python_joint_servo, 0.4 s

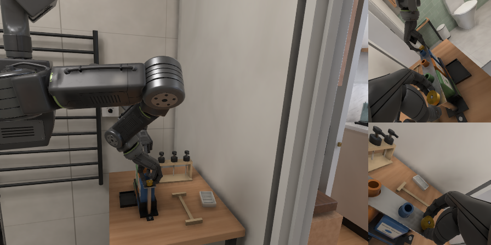R joints 101 25 -134 132 40 -80 139, 401 -109 129, 0 1 -100, 95 -30 0, 15, tips 4 25 103, 19 51 104, 7 55 105, -9 36 47, -18 35 43. L joints 98 46 -127 107 119 -30 -52, 440 120 130, 0 2 -100, -3 100 2, 29, tips 13 -18 104, 20 -60 105, 5 -60 105, -8 -34 55, -18 -32 49. Torso joints 787. Base. Camera 156 -821 517, 45 86 -23, 89 -45 4
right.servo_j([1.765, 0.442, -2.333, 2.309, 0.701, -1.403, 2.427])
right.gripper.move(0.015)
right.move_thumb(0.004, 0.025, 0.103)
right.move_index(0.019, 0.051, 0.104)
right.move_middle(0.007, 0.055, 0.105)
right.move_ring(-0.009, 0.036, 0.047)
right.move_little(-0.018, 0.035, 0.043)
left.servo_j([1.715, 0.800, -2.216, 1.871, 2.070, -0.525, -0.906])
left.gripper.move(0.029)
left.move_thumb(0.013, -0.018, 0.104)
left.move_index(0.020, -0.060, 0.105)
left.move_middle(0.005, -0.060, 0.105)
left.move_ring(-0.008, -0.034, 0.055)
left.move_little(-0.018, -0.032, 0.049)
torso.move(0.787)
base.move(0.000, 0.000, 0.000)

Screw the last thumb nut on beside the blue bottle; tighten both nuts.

right.servo_j([1.766, 0.425, -2.336, 2.296, 0.717, -1.405, 2.445])
right.gripper.move(0.001)
right.move_thumb(0.025, 0.058, 0.087)
right.move_index(0.017, 0.039, 0.099)
right.move_middle(0.005, 0.038, 0.097)
left.servo_j([1.761, 0.812, -2.294, 1.942, 1.888, -0.372, -0.576])
left.gripper.move(0.030)
left.move_index(0.020, -0.060, 0.106)
left.move_middle(0.005, -0.060, 0.106)
left.move_ring(-0.009, -0.034, 0.055)
left.move_little(-0.018, -0.032, 0.050)
torso.move(0.788)
